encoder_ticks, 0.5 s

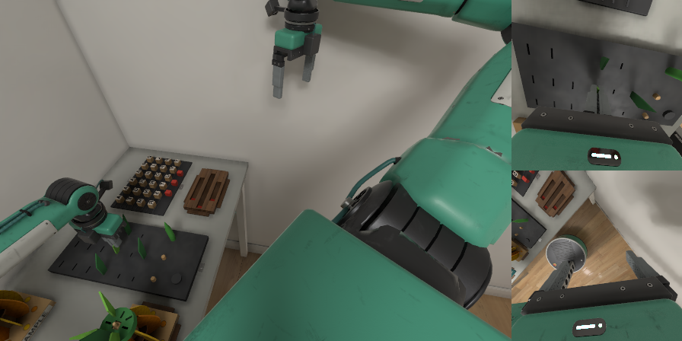R joints 15 115 -4 110 117 -92 16, 410 -526 402, 0 0 -100, 0 -100 0, 110. L joints 73 11 -89 78 74 -83 9, 612 -25 49, 0 0 -100, -85 -53 0, 2. Torso joints 688. Base. Camera 110 -63 655, 47 -52 -71, -74 -67 0
2216,3359,2000,3302,3379,1000,2235,110,2877,2177,1031,2933,2890,1099,2151,2,688,0,0,2048

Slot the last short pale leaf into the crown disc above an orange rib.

2217,3358,1999,3303,3379,1001,2236,110,2962,2216,1078,3070,2965,1005,2119,0,689,0,0,2048
